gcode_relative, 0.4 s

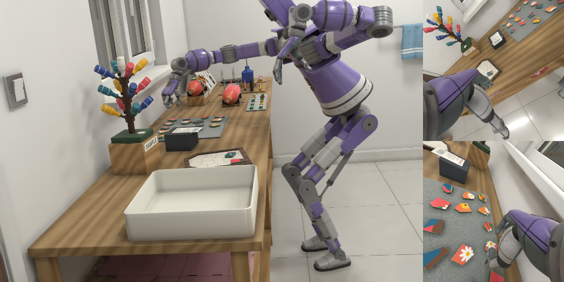R 669 -215 95, -7 -6 -100, 75 65 -9, 22, tips 17 21 107, 17 73 108, 6 44 74, -10 41 66. L 231 413 285, -27 18 -95, -94 16 30, 96, tips 15 12 123, 21 -106 124, 4 -106 125, -12 -107 122. Base. Camera 748 2125 560, -10 -96 -27, -99 13 -11

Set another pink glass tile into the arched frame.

T1 G91 G1 X15.2 Y-83.8 Z-41.2 A-0.1 B0.1 C-2.9 S21.7
